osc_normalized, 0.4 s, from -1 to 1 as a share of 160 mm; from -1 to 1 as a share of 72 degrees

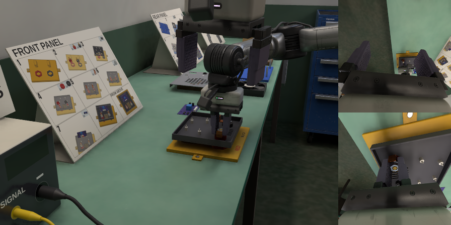R 511 -234 60, -1 0 -100, 96 -28 -1, 16. L 547 114 294, 1 -5 -100, 87 -49 4, 94. Camera 585 619 410, 6 -94 -34, -100 -7 0

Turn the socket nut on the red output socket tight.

[0.015, -0.010, -0.001, -0.004, 0.001, -0.661, 0.81, 0.000, 0.000, 0.000, 0.000, 0.000, 0.000, -1.00]
